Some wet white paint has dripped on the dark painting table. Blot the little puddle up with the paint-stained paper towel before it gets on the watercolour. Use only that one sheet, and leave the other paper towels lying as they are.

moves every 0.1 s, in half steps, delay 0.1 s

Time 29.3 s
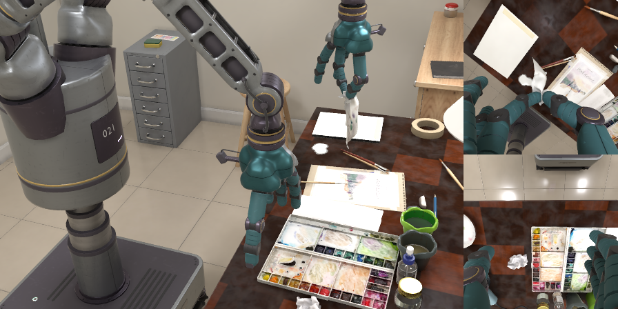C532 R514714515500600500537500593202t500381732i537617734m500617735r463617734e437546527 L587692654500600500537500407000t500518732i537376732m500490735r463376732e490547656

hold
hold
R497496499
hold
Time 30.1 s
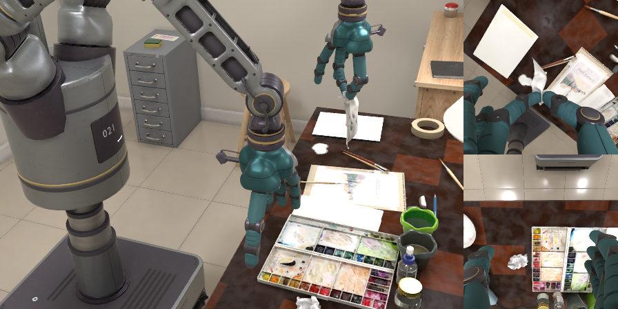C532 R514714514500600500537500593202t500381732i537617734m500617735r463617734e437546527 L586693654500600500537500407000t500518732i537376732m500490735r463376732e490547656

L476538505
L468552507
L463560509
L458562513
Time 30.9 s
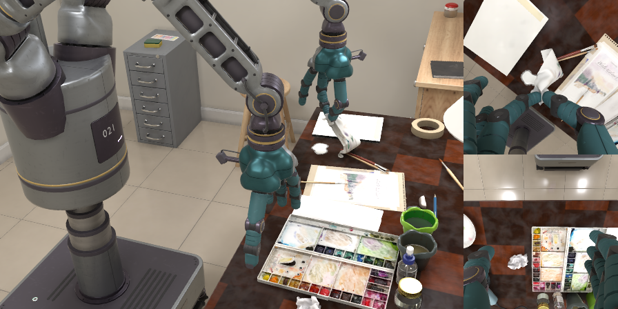C532 R514714514500600500537500593202t500381732i537617734m500617735r463617734e437546527 L572717660501600500536500407000t500518732i537376732m500490735r463376732e492550659

L452544526500520500500
L456538525500524500500
L456536525501524502500
L457532522499524503500
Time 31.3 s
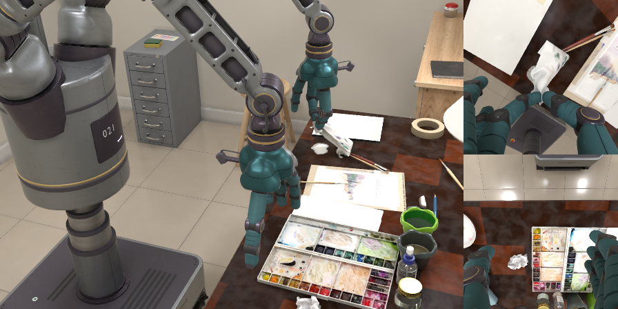C532 R514714514500600500537500593202t500381732i537617734m500617735r463617734e437546527 L564725665501600500523500403000t500518732i537376732m500490735r463376732e492550663

L458532524501524502500
L459532526500524500500
L458532524500524500500
L459532526498522501500
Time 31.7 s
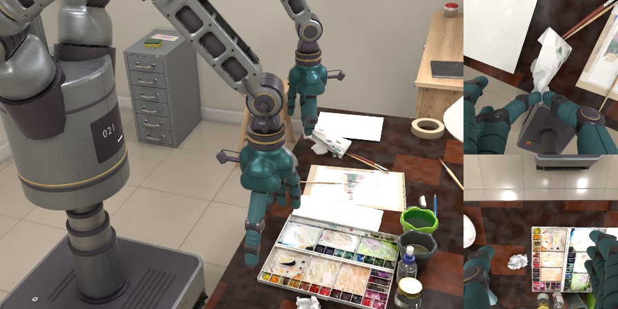C532 R514714514500600500537500593202t500381732i537617734m500617735r463617734e437546527 L555733670501600500503500400000t500518732i537376732m500490735r463376732e494551669

L459532521498524501500
L460530523500524500500
L463528520500524500500
L470520517501522502500
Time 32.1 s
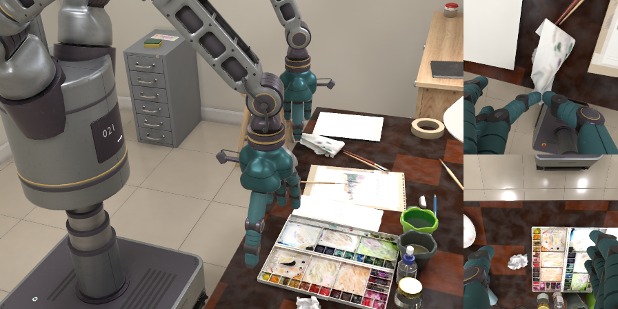C532 R514714514500600500537500593202t500381732i537617734m500617735r463617734e437546527 L548739674501600500488500401000t500518732i537376732m500490735r463376732e494553674

L481512512501522502500
L489504505500514500500
hold
hold
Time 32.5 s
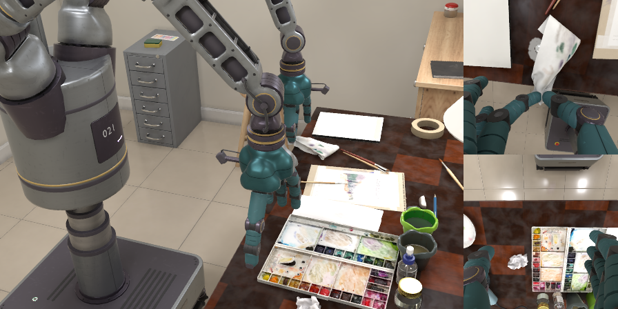C532 R514714514500600500537500593202t500381732i537617734m500617735r463617734e437546527 L545743676501600500475500403000t500518732i537376732m500490735r463376732e495555677

hold
hold
hold
hold
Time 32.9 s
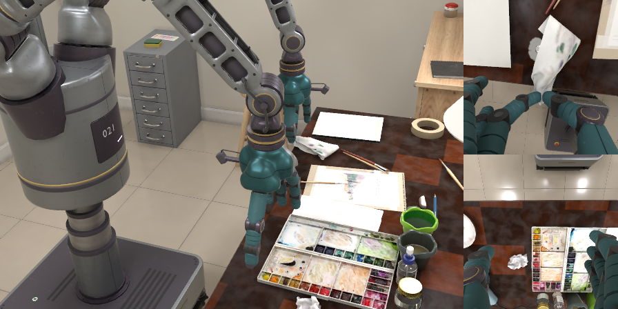C532 R514714514500600500537500593202t500381732i537617734m500617735r463617734e437546527 L545742676500600500476500403000t500518732i537376732m500490735r463376732e495554677

hold
hold
hold
L500496504
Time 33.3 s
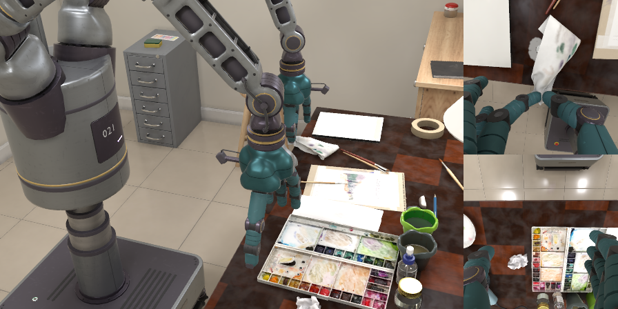C532 R514714514500600500537500593202t500381732i537617734m500617735r463617734e437546527 L545742676500600500476500403000t500518732i537376732m500490735r463376732e495554677

L501496508
L503498518
L505500524
L508500529
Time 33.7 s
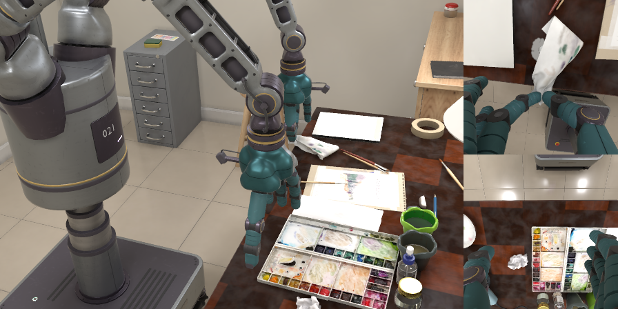C532 R514714514500600500537500593202t500381732i537617734m500617735r463617734e437546527 L546743679500600500476500403000t500518732i537376732m500490735r463376732e495555679

L509500527
L509500527500500500500
L507500527
L504500520
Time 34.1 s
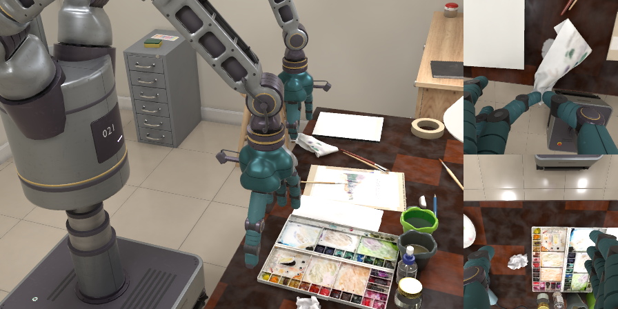C532 R514714514500600500537500593202t500381732i537617734m500617735r463617734e437546527 L548744685500600500476500403000t500518732i537376732m500490735r463376732e496557683

L503498512
L500496504
hold
L497496499
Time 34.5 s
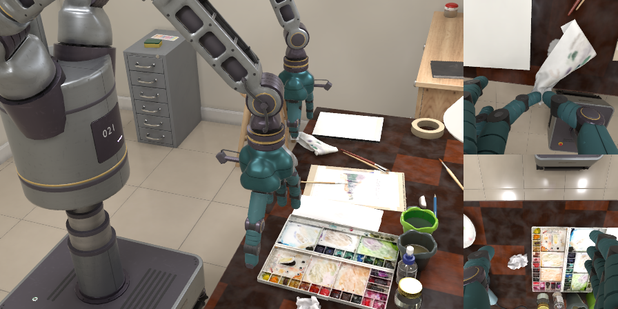C532 R514714514500600500537500593202t500381732i537617734m500617735r463617734e437546527 L548744687500600500476500403000t500518732i537376732m500490735r463376732e496557685

hold
hold
hold
hold
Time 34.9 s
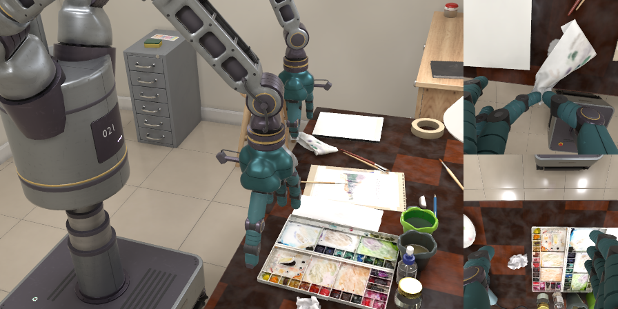C532 R514714514500600500537500593202t500381732i537617734m500617735r463617734e437546527 L549744687500600500476500403000t500518732i537376732m500490735r463376732e496557684

hold
Lt500492497m500513494
Lt500507503i500501500m500497501r500501500
Lt500544511i500504501m500469509r500503501
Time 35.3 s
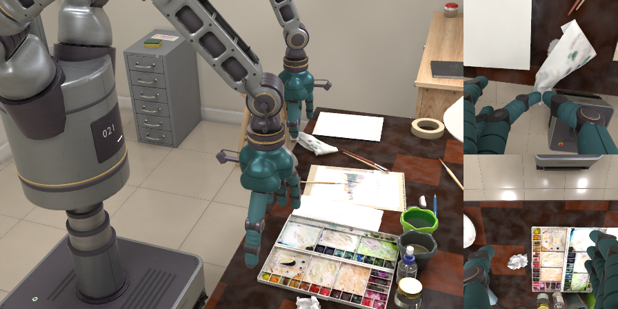C532 R514714514500600500537500593202t500381732i537617734m500617735r463617734e437546527 L549744687500600500476500403000t500518732i537376732m500490735r463376732e496557684

Lt500580507i500506502m500426508r500506502
Lt500586499i500506502m500416503r500506502
Lt500557494i500504502m500428493
Lt500536491m500461492
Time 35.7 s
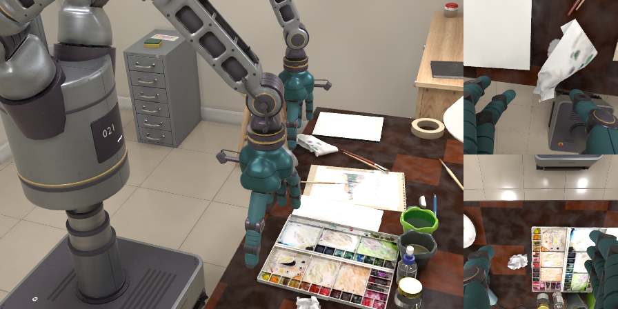C532 R514714514500600500537500593202t500381732i537617734m500617735r463617734e437546527 L549744687500600500476500403166t500601738i537382734m500407742r463382734e496557684

Lt500519494m500476493
hold
hold
Lt500504498m500498499
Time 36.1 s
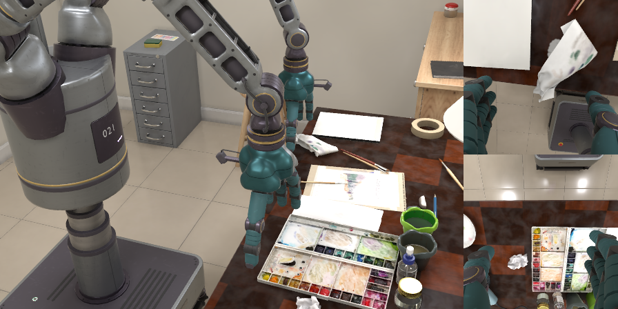C532 R514714514500600500537500593202t500381732i537617734m500617735r463617734e437546527 L549744687500600500476500403202t500618733i537383735m500384735r463383734e496557684

Lt500502499
Lt500500499
L497494499500508500500t500494500i500506500m500505500r500506500
L499494498500524500500t500489500i500511500m500511500r500512500
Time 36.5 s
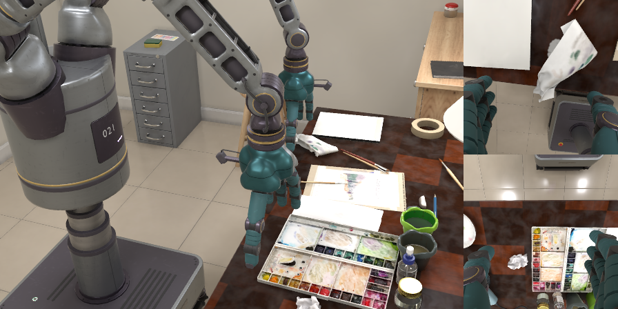C532 R514714514500600500537500593202t500381732i537617734m500617735r463617734e437546527 L549744687500600500475500403202t500619732i537383735m500384735r463383734e496557684

L499492498500536500500t500489500i500511500m500512500r500512500
L501490497500538500500t500491500i500511500m500511500r500512500
L501488497500538500500t500493500i500511500m500511500r500512500
L500486496500538500500t500494500i500511500m500511500r500512500e500504522
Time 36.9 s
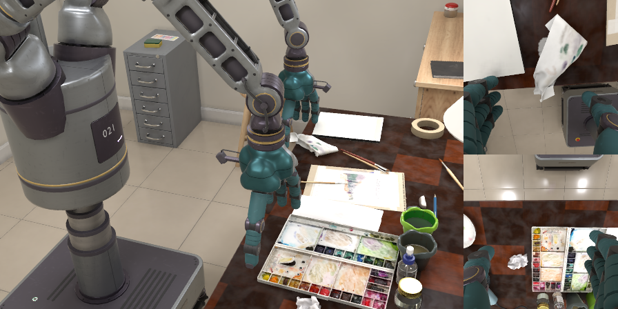C532 R514714514500600500537500593202t500381732i537617734m500617735r463617734e437546527 L549743686500600500450500413177t500605733i537400735m500400735r463401735e496557687

L500484496500538500500t500494499i500510499m500511499r500512500e500502520
L503482497500538500500t500493499i500511499m500511499r500512500
L504480494500538500500t500492499i500511500m500511500r500512500
L503478492500538500500t500491500i500512500m500513500r500512500
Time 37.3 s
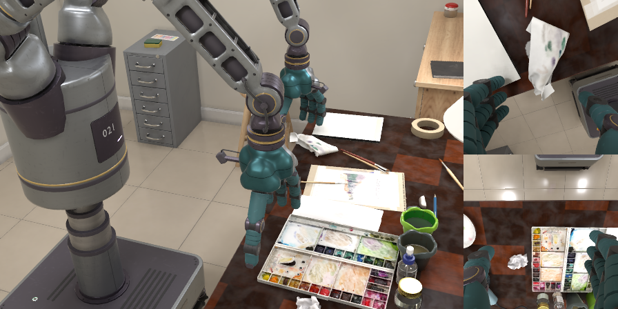C532 R514714514500600500537500593202t500381732i537617734m500617735r463617734e437546527 L550740685500600500428500431155t500597732i537414734m500414734r463416735e495555691

L505476491500538500500t500490500i500513500m500513500r500512500
L505474491500538500500t500490500i500512500m500512500r500512500
L508472488500538500500t500489500i500512500m500513500r500512500
L510472487500538500500t500489500i500512500m500513500r500512500
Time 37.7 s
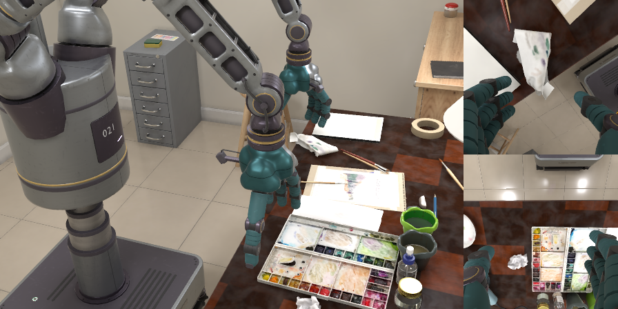C532 R514714514500600500537500593202t500381732i537617734m500617735r463617734e437546527 L551736684500600500411500454129t500587732i537428734m500429734r463430735e493553694

L515476483500538500500t500489500i500512500m500512500r500512500
L518480480500538500500t500488500i500512500m500512500r500512500
L520486474500538500500t500488500i500512500m500512500r500512500
L522490474500538500500t500489500i500512500m500512500r500512500
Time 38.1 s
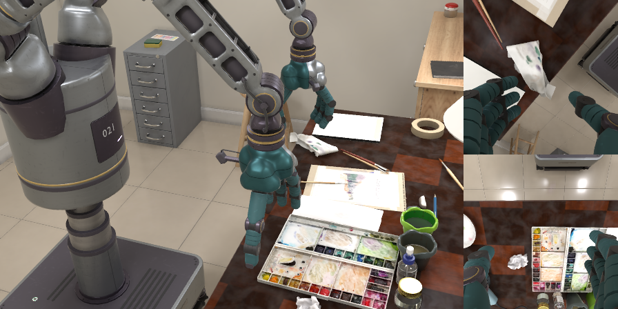C532 R514714514500600500537500593202t500381732i537617734m500617735r463617734e437546527 L555732681500600500403500476105t500576732i537441734m500442734r463443735e493552695

L522494474500538500500t500488500i500512500m500512500r500512500
L520498474500538500500t500488500i500512500m500512500r500512500
L521502476500538500500t500488500i500512500m500512500r500511500
L519504477499538498500t500488500i500505500m500505500r500505500
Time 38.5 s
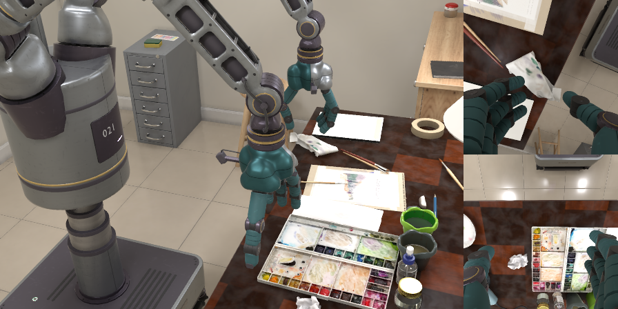C532 R514714514500600500537500593202t500381732i537617734m500617735r463617734e437546527 L559732675500600500400500504077t500562732i537455734m500457734r463457735e494555695

L519504479499538498500t500488500i500505500m500504500r500504500
L518502480499538498500t500488500i500504500m500502500
L514502481499538498500t500488500
L510502483499538498500t500499500i500501500m500501500e508526510
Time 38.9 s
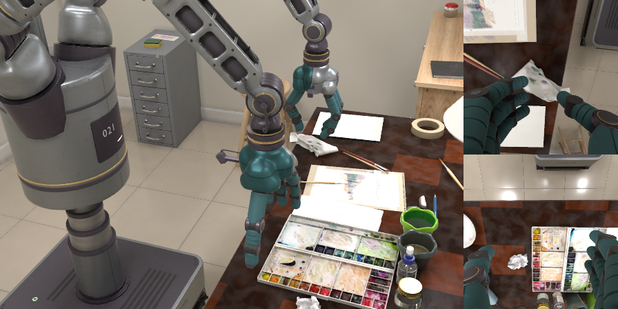C532 R514714514500600500537500593202t500381732i537617734m500617735r463617734e437546527 L564734671499600500406499534056t500547732i537463734m500463734r463463735e496561696

L511500485499538498500t500496499i500503500m500503500r500503500e509528511
L512500486499538498500t500497500i500500501m500501500r500501500
L508500488499538498500t500495500i500500501
L507500491499538498500t500495500i500499500m500499500r500499500
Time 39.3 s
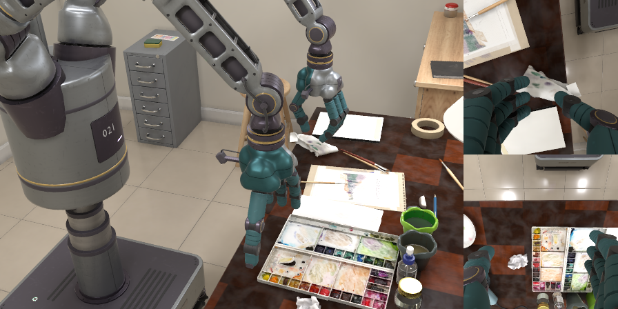C532 R514714514500600500537500593202t500381732i537617734m500617735r463617734e437546527 L566735668500600500419500559051t500543732i537463735m500464734r463464734e497565699

L505498491499538498500t500497499i500502499m500501500r500501500
L502498495500538500500t500498500i500500499m500499500r500499500
L500506496500530500500
L501518497499516498500i500499500
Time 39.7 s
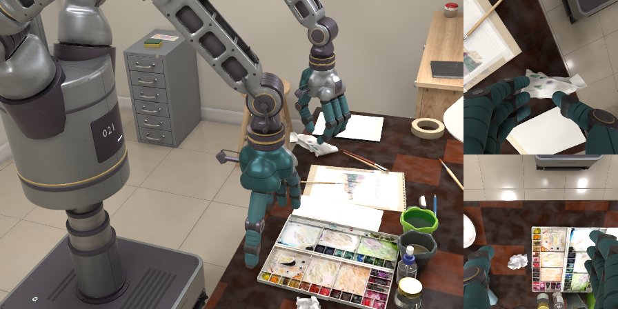C532 R514714514500600500537500593202t500381732i537617734m500617735r463617734e437546527 L567736667499600500437500577048t500540732i537464734m500464734r463464735e498567701

L499528498
L497530499
L497528499
L497524499
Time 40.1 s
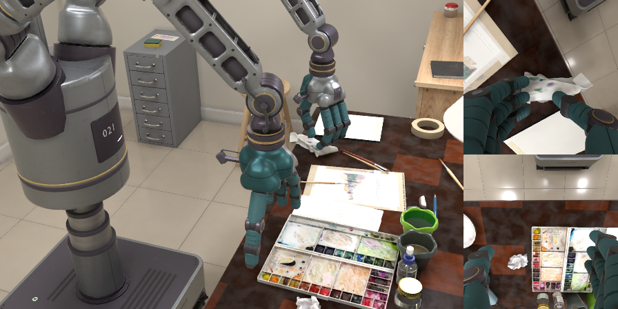C532 R514714514500600500537500593202t500381732i537617734m500617735r463617734e437546527 L568742667500600500438500579048t500540732i537463734m500463734r463463735e499572700

L496518500
L497512499
hold
hold
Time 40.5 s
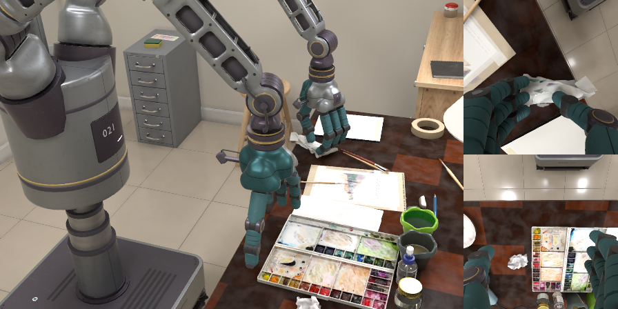C532 R514714514500600500537500593202t500381732i537617734m500617735r463617734e437545527 L567746667500600500438500579048t500540732i537463734m500463734r463463735e500575699

L497496499
hold
hold
hold
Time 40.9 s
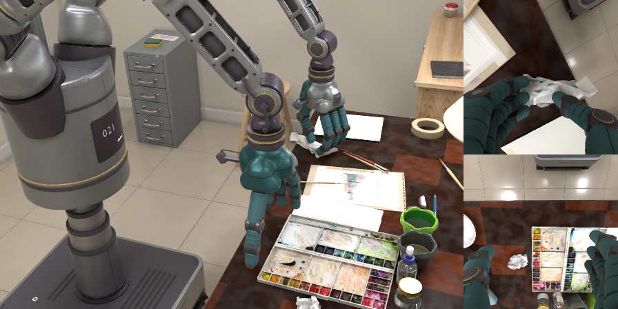C532 R514714514500600500537500593202t500381732i537617734m500617735r463617734e437546527 L567746667500600500438501579048t500540732i537463734m500463734r463463735e500574699

hold
L498498501
L498502501
L497504499
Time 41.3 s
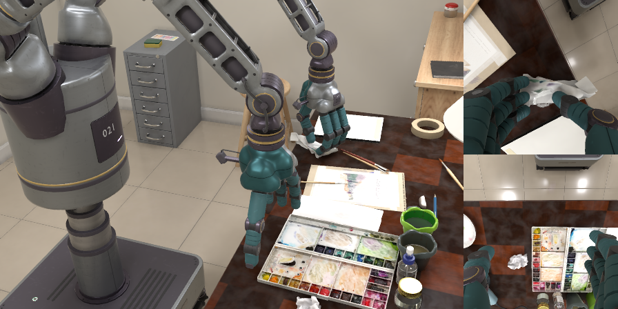C532 R514714514500600500537500593202t500381732i537617734m500617735r463617734e437546527 L568746667500600500438501579048t500540732i537463734m500463734r463463735e500574699

L497504499
L497502499
L497502499
L497502499
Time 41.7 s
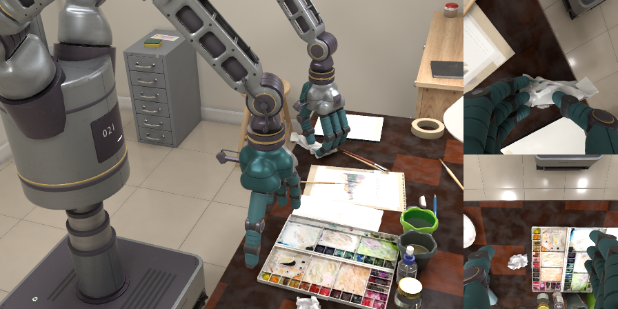C532 R514714514500600500537500593202t500381732i537617734m500617735r463617734e437546527 L568747667500600500438501579048t500540732i537464734m500463734r463463735e501576699

L497502499
Lt500499500
hold
Li500499501
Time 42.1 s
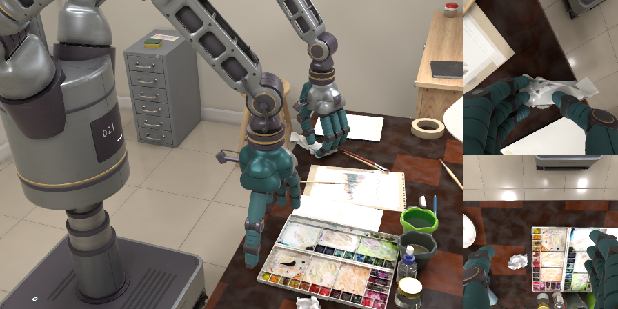C532 R514714514500600500537500593202t500381732i537617734m500617735r463617734e437546527 L568748667500600500438500579048t500540732i537464734m500463734r463463735e501576699

hold
Lm500500501
hold
hold
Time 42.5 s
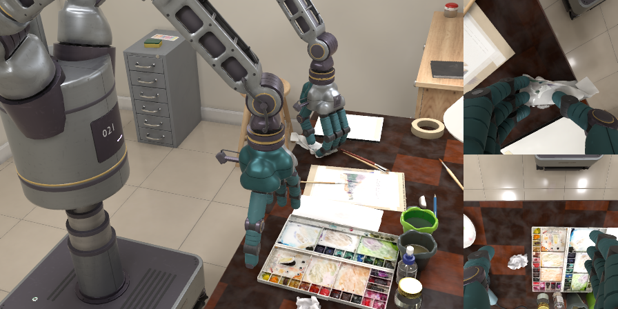C532 R514714514500600500537500593202t500381732i537617734m500617735r463617734e437546527 L568748667500600500438500579048t500540732i537464735m500463735r463463735e501576699

hold
hold
Lt500498500i500501500m500502500r500502500
Lt500495500i500505500m500506500r500505500
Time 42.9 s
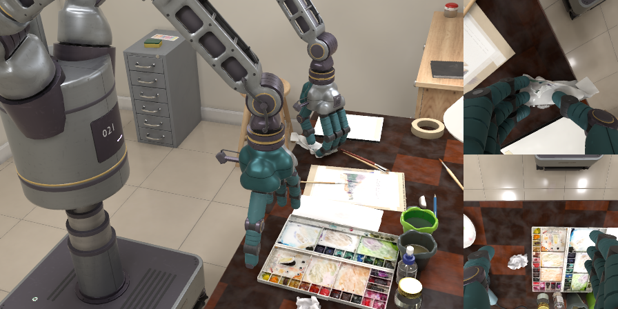C532 R514714514500600500537500593202t500381732i537617734m500617735r463617734e437546527 L568747667500600499438501579048t500540732i537464735m500464735r463463735e501576699

hold
L496500500t500495500i500505500m500506500r500505500
Lt500495500i500505500m500506500r500505500
L496502500t500495500i500505500m500506500r500505500
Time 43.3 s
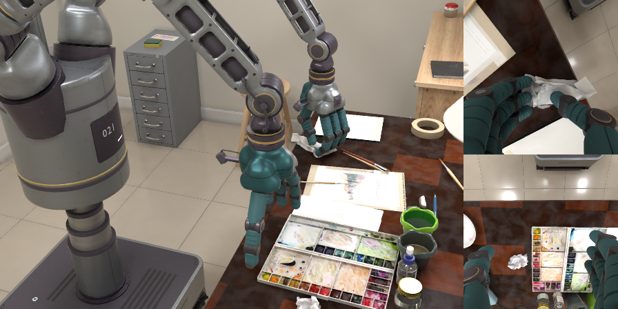C532 R514714514500600500537500593202t500381732i537617734m500617735r463617734e437546527 L568747667500600499438501579037t500535732i537470735m500470735r463469735e501576699

Lt500495500i500505500m500506500r500505500
Lt500495500i500505500m500506500r500505500
Lt500495500i500505500m500506500r500505500
Lt500495500i500505500m500506499r500505500
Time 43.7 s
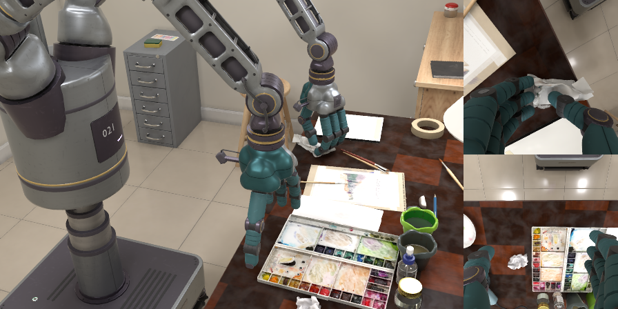C532 R514714514500600500537500593202t500381732i537617734m500617735r463617734e437546527 L568747667500600499438501579026t500529732i537475735m500475735r463475735e501576699

Lt500496500i500505500m500506499r500505500
Lt500496500i500505500m500506500r500505500
Lt500496500i500505500m500505500r500505500
Lt500496500i500505500m500505500r500505500
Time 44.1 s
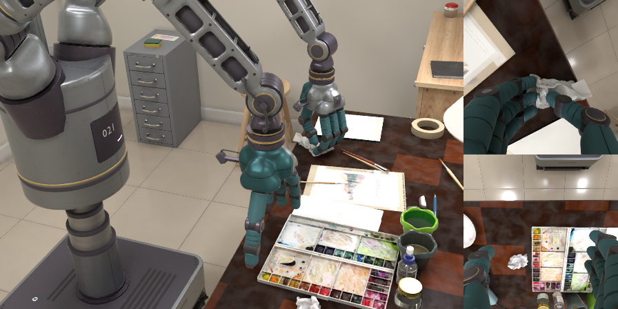C532 R514714514500600500537500593202t500381732i537617734m500617735r463617734e437546527 L568747667500600500438501579017t500526732i537480734m500481735r463480735e501576699

Lt500496500i500505500m500505500r500505500
Lt500496500i500505500m500505500r500505500
Lt500496500i500505500m500505500r500505500
Lt500496500i500505500m500505500r500505500
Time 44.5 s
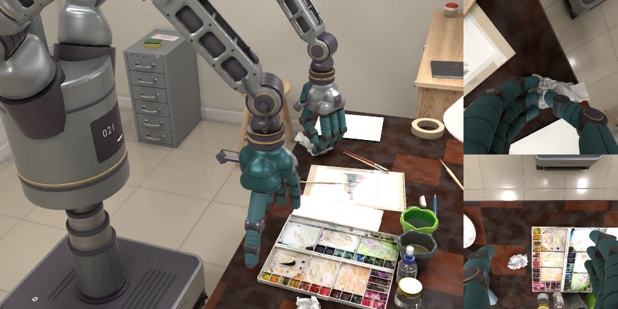C532 R514714514500600500537500593202t500381732i537617734m500617735r463617734e437546527 L568747667500600499438501579007t500521732i537486735m500486735r463487735e501576699

Lt500496500i500505500m500505500r500505500
Lt500496500i500505500m500505500r500505500
Lt500496500i500505500m500506500r500505500
Lt500495500i500505500r500504500
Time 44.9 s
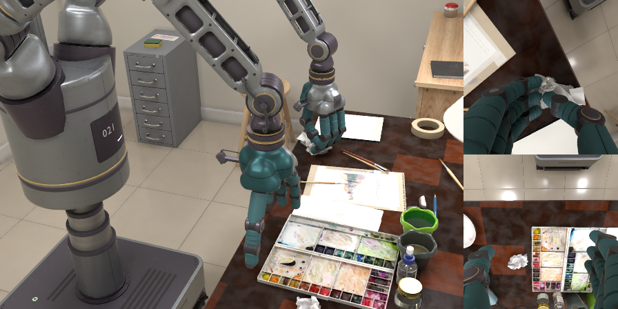C532 R514714514500600500537500593202t500381732i537617734m500617735r463617734e437546527 L568747667500600499438501579000t500519732i537492735m500490735r463492735e501576699

Lt500498499i500501499m500503499r500501499
L494504502t500490496i500504498m500507497r500505498
Lt500483493i500507497m500511496r500508497
L494502502t500481492i500509497m500513495r500509497
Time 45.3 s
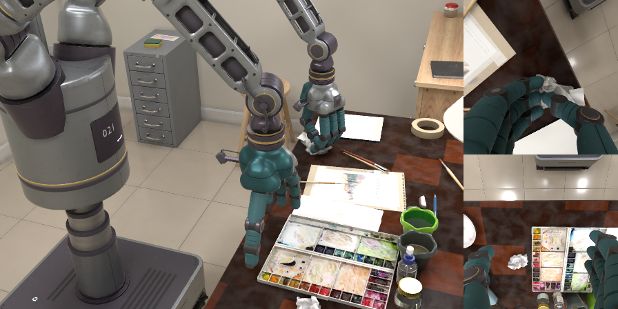C532 R514714514500600500537500593202t500381732i537617734m500617735r463617734e437546527 L568747667501600499438501579000t500518732i537495734m500490735r463496734e501576699

hold
hold
Li500501499
hold
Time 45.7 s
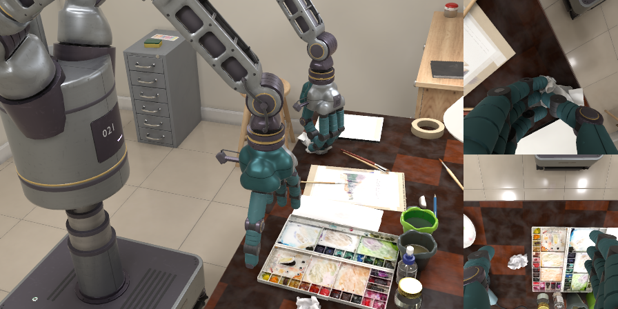C532 R514714514500600500537500593202t500381732i537617734m500617735r463617734e437546527 L568747667501600499438501579000t500516732i537502731m500489735r463503731e500576699

hold
hold
hold
hold
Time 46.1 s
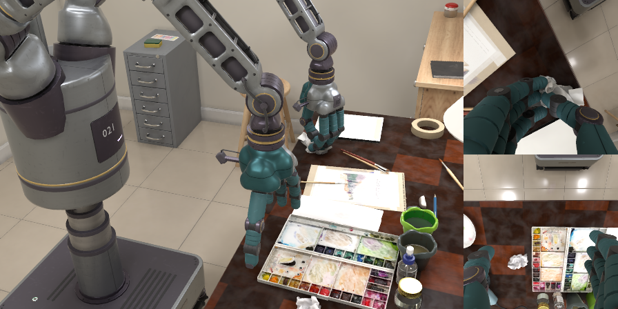C532 R514714514500600500537500593202t500381732i537617734m500617735r463617734e437546527 L568747667501600499438501579000t500516732i537502731m500489736r463503731e500576699

hold
L500502500
L505502502
L512502502
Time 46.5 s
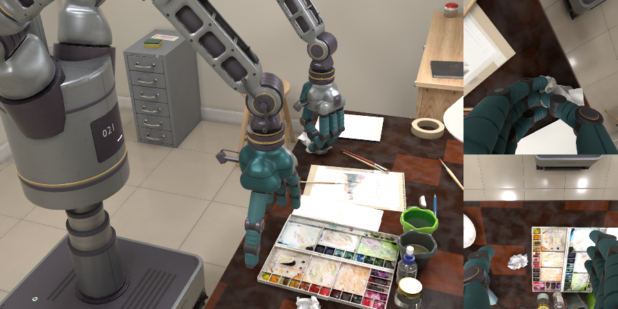C532 R514714514500600500537500593202t500381732i537617734m500617735r463617734e437546527 L568747667500600499438501579000t500516732i537502731m500489735r463503731e501576699

L516502502
L516500502
L516500502502500499500
L516500502
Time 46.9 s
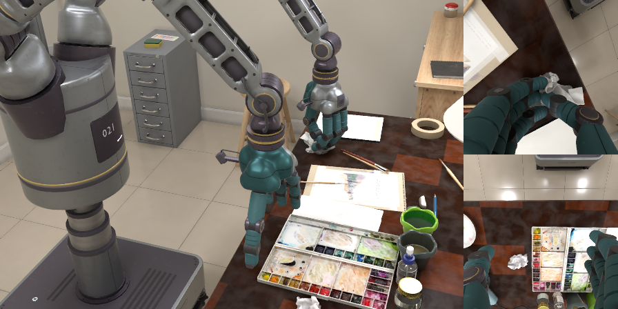C532 R514714514500600500537500593202t500381732i537617734m500617735r463617734e437546527 L571747667500600499438500579000t500516732i537502731m500489735r463503731e501578699

L518500501
L515500500
L516500502
L513496501
